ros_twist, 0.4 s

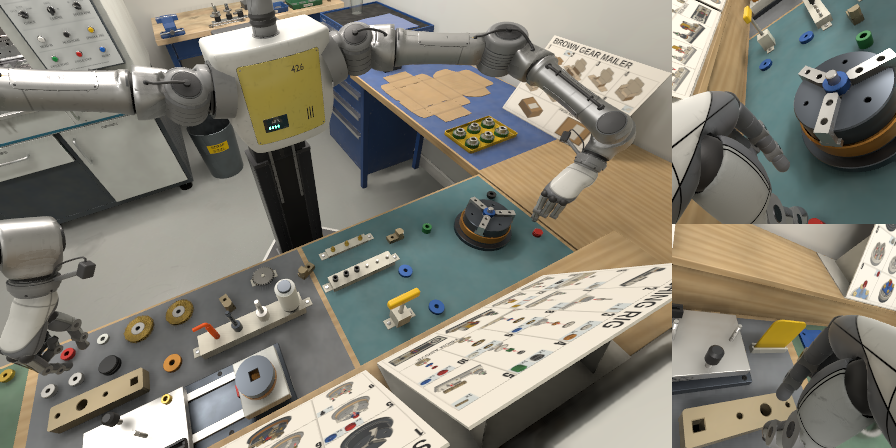R 474 -613 170, 0 1 -100, 71 -70 0, 10, tips 16 33 135, 17 71 136, 7 47 81, -11 43 71. L 642 494 91, -1 -1 -100, -16 99 -1, 22, tips 14 -24 134, 17 -77 135, 7 -47 80, -11 -43 72. Camera 897 -240 732, -60 27 -75, 47 88 -6

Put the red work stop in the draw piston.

right_twist: {linear: {x: 0.000, y: 0.000, z: 0.000}, angular: {x: 0.00, y: 0.00, z: 0.00}}
right_gripper: {position: 0.011}
right_thumb: {thumb_x: 0.000, thumb_y: 0.000, thumb_z: 0.000}
right_index: {index_x: 0.000, index_y: 0.000, index_z: 0.000}
right_middle: {middle_x: 0.000, middle_y: 0.000, middle_z: 0.000}
right_ring: {ring_x: 0.000, ring_y: 0.000, ring_z: 0.000}
left_twist: {linear: {x: 0.030, y: 0.040, z: -0.109}, angular: {x: 0.00, y: -0.01, z: 0.19}}
left_gripper: {position: 0.023}
left_thumb: {thumb_x: 0.000, thumb_y: 0.000, thumb_z: 0.000}
left_index: {index_x: 0.000, index_y: 0.000, index_z: 0.000}
left_middle: {middle_x: 0.000, middle_y: 0.000, middle_z: 0.000}
left_ring: {ring_x: 0.000, ring_y: 0.000, ring_z: 0.000}
